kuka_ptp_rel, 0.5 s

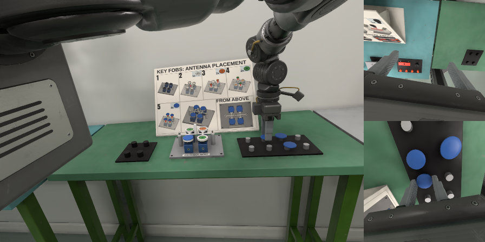R joints 94 42 -124 70 -61 13 22, 583 -449 35, 0 0 -100, -99 -16 0, 34. L joints 134 32 -136 81 -78 38 128, 564 386 345, 0 0 -100, 0 -100 0, 110. Torso joints 781. Base. Camera -61 -374 348, 88 30 -36, 28 -95 -12

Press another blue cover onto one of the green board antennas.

R: PTP_REL {A1 2.90, A2 -0.07, A3 1.80, A4 4.82, A5 -3.34, A6 -1.12, A7 3.69}
R: GRIP(24.4)
L: PTP_REL {A1 0.00, A2 0.07, A3 -0.03, A4 0.00, A5 0.02, A6 -0.01, A7 -0.05}
